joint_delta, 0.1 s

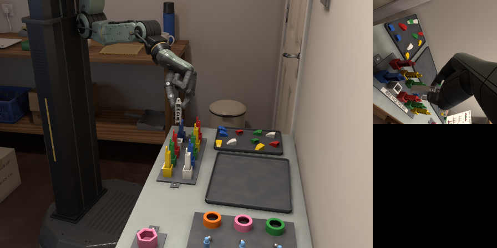R joints 27 -16 117 -4 -48 -48, 465 -232 160, 12 -63 -77, 99 15 3, 3, tips 20 41 148, 22 72 150, 8 54 75, -13 51 67. Torso joints 784. Base. Camera 864 -1290 617, -30 85 -42, 94 34 1

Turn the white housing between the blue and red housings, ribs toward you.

R444513486353474681497t502515495i502484495m500499501r500499501
